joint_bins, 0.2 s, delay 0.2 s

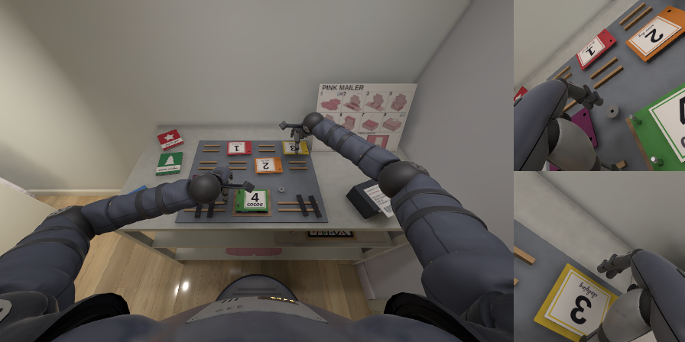R joints 65 24 -71 58 43 -53 40, 732 -183 52, 1 0 -100, 100 0 1, 96, tips 15 -9 124, 24 102 125, 6 102 125, -10 40 66, -21 39 60. L joints 46 39 -71 127 16 -90 75, 460 107 82, 7 0 -100, -100 0 -7, 86, tips 15 4 125, 24 -95 127, 6 -99 126, -10 -40 66, -21 -39 59. Torso joints 711. Base. Head 0 52. Camera 125 0 615, 61 0 -79, 0 -100 0

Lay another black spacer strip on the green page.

128 128 128 128 128 128 128 254 128 128 128 128 128 128 128 128 128 128 128 128 128 128 128 122 137 128 123 123 144 128 207 128 125 128 128 129 128 128 128 128 128 128 128 128 128 128 128 128 128 128 128 128
